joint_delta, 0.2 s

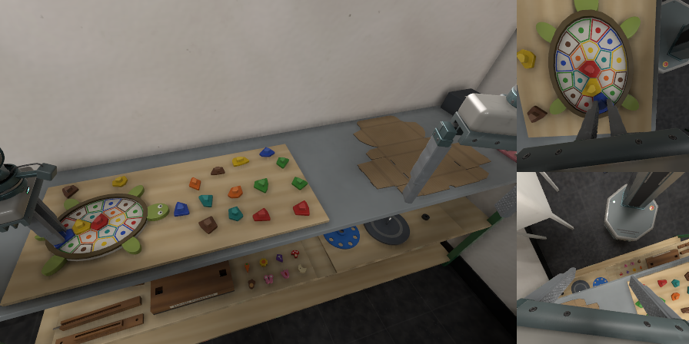R joints 104 52 -77 128 -68 103 -100, 439 -241 263, 0 0 -100, 0 100 0, 128. L joints 102 100 -110 124 -96 84 -32, 349 556 42, 0 0 -100, -84 -54 0, 19. Torso joints 644. Base. Camera 133 18 572, 69 14 -71, 20 -98 0

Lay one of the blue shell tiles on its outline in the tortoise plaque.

L499497500502497502505514 B500500500
